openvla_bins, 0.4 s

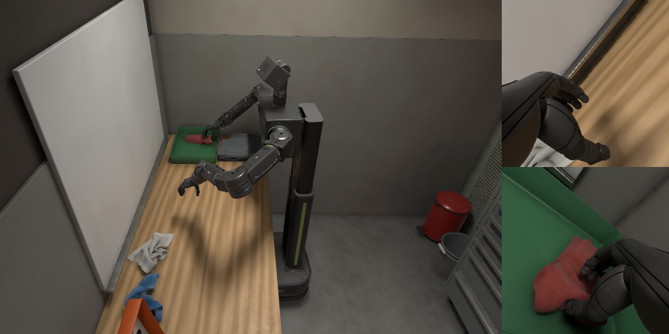R -293 -205 2319, -24 79 57, -95 -30 3, 36, tips 13 16 105, 17 65 105, 3 65 105, -10 62 103, -24 64 93. L -296 128 1648, -2 80 60, 97 16 -17, 59, tips 12 -3 104, 18 -76 105, 3 -75 105, -11 -76 102, -23 -74 92. Base. Camera 1254, 2 -81 -59

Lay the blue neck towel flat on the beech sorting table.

133 100 108 129 136 108 157 128 127 128 128 129 128 128 129 128 128 132 128 129 130 128 128 128 128 128 128 128 189 128 128 128 128 128 128 128 128 128 128 128 128 128 128 128 128 128 128
